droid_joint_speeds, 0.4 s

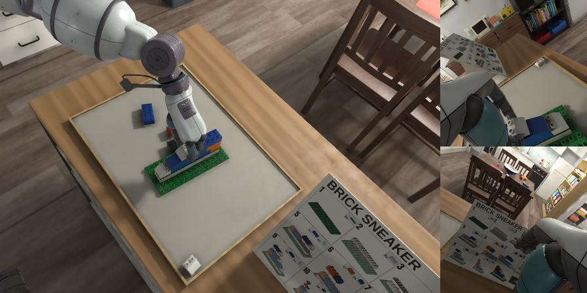R joints 121 67 -39 104 -102 105 -152, 669 -452 366, 0 0 -100, 100 0 0, 119, tips 21 -14 152, 30 130 154, 6 130 155. L joints 147 39 -112 96 133 -50 -46, 751 34 102, 1 -4 -100, -6 100 -4, 12, tips 21 -36 152, 23 -81 154, 9 -56 78. Torso joints 285. Base. Camera 505 -319 848, 37 36 -85, 82 -56 12

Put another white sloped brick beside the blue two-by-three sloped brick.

[0.00, 0.01, 0.01, 0.01, 0.01, 0.01, 0.01, 0.00, 0.000, 0.000, 0.000, 0.000, 0.000, 0.000, 0.000, 0.000, 0.000, 0.06, 0.00, -0.02, 0.01, 0.04, -0.01, 0.00, 0.88, -0.008, 0.061, 0.017, -0.010, -0.062, 0.017, 0.000, 0.000, 0.000, 0.000, 0.000, 0.000, 0.000]
